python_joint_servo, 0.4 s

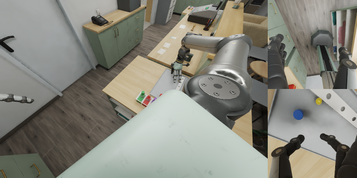R joints 77 85 -103 67 -69 11 -72, 334 -696 937, -7 6 -100, -82 57 9, 37, tips 0 -28 144, 23 102 129, 0 26 147, -23 102 130. L joints 144 40 -132 110 -75 35 -121, 491 268 1254, 0 0 -100, 0 -100 0, 126, tips 0 76 145, 23 -74 147, 0 -74 147, -23 -74 147. Torso joints 865. Base. Head -38 57. Camera 109 -45 1578, 43 -33 -84, -62 -79 0
right.servo_j([1.338, 1.491, -1.798, 1.174, -1.213, 0.189, -1.255])
right.gripper.move(0.037)
right.move_thumb(0.000, -0.028, 0.144)
right.move_index(0.023, 0.102, 0.129)
right.move_middle(0.000, 0.026, 0.147)
right.move_ring(-0.023, 0.102, 0.130)
left.servo_j([2.516, 0.704, -2.312, 1.916, -1.301, 0.617, -2.110])
left.gripper.move(0.126)
left.move_thumb(0.000, 0.076, 0.145)
left.move_index(0.023, -0.074, 0.147)
left.move_middle(0.000, -0.074, 0.147)
left.move_ring(-0.023, -0.074, 0.147)
torso.move(0.865)
base.move(0.000, 0.000, 0.000)
head.move(-0.663, 0.994)

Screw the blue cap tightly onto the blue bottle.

right.servo_j([1.414, 1.380, -2.025, 0.915, -1.125, 0.327, -1.612])
right.move_thumb(0.000, -0.029, 0.144)
right.move_index(0.023, 0.102, 0.130)
right.move_middle(0.000, 0.027, 0.146)
left.servo_j([2.516, 0.707, -2.312, 1.919, -1.301, 0.616, -2.109])
